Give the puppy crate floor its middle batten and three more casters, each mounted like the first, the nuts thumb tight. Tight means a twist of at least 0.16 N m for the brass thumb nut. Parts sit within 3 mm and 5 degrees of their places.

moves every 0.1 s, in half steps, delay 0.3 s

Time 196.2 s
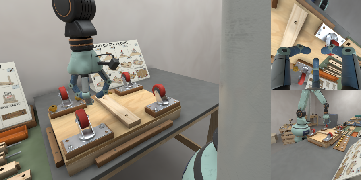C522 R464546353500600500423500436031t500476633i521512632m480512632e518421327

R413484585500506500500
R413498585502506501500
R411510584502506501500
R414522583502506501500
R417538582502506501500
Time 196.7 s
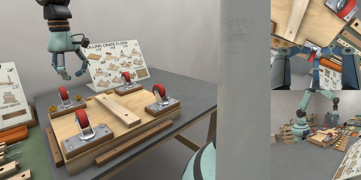C522 R441536376501600499420500441031t500476633i521512632m480512632e507429336

R420554577502506501500
R427570567
R438586560501504503500
R452598547503504504500
R466606534504504502500
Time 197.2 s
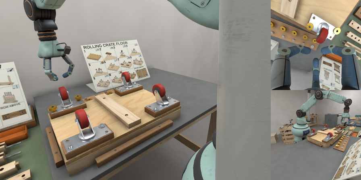C522 R416547399501600499416501445031t500476633i521512632m480512632e484461353

R480596521
R490574510
R495544504
R497518501
R500506500
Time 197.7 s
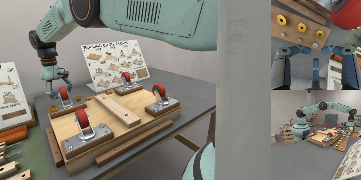C522 R408570407501600500415501447031t500476633i521512632m480512632e476485358

hold
R500500500
R500508500
R499526502499502502500
R501536503
